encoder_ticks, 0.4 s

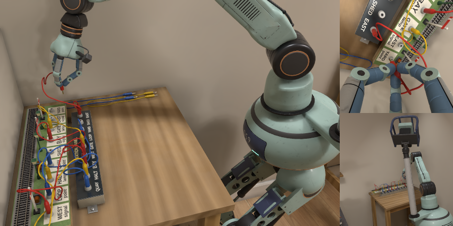R joints 20 32 72 16 49 -31, 626 -182 153, 34 5 -94, 94 5 34, 5, tips 0 -10 145, 9 4 146, -11 5 146. Torso joints 193. Base. Camera 557 744 612, -24 -80 -55, -96 29 0
2272,2410,2864,2236,2611,1696,5,0,-10,145,9,4,146,-11,5,146,193,0,0,2048

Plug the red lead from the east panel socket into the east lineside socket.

2241,2493,2795,2252,2561,1691,0,0,0,140,-12,-4,133,10,-4,132,193,0,0,2048
